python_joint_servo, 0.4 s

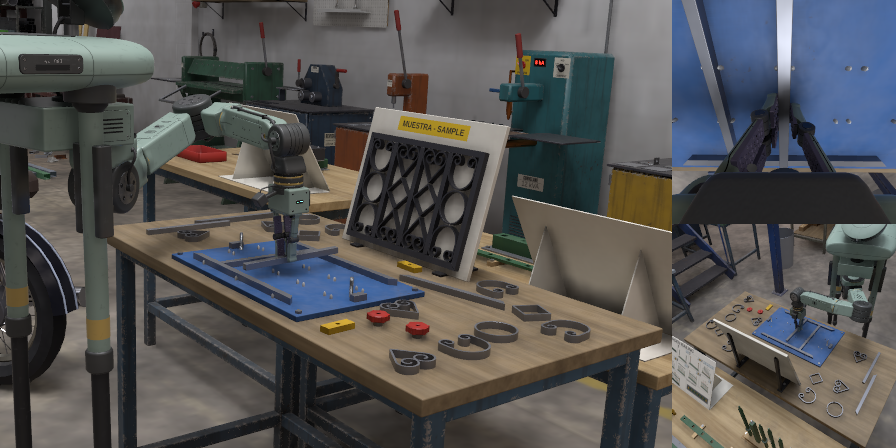R joints -21 108 81 126 -107 -87 -91, 502 -268 895, 4 0 -100, -25 -97 -1, 14. Torso joints 618. Base. Camera -837 -1444 1359, 77 60 -22, 62 -78 4
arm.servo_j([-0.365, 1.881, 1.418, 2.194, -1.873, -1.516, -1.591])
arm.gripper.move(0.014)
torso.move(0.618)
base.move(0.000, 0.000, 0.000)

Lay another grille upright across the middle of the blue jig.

arm.servo_j([-0.365, 1.879, 1.420, 2.193, -1.871, -1.517, -1.588])
arm.gripper.move(0.000)
